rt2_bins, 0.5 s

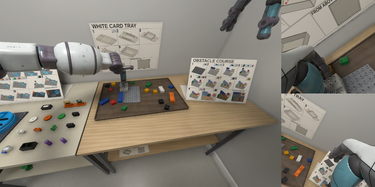R 600 -296 468, 0 0 -100, 100 0 0, 119, tips 21 -14 152, 30 130 154, 6 130 155. L 880 162 62, -1 0 -100, -99 -12 1, 25, tips 22 -33 153, 30 -79 154, 6 -80 154. Base. Head 2 41. Camera 244 3 506, 75 2 -66, 3 -100 0

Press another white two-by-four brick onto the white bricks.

0 128 128 128 128 128 128 0 128 128 128 128 128 128 128 128 128 127 129 117 128 128 128 232 128 128 128 128 128 128 128 128 128 128 128 128 128 128
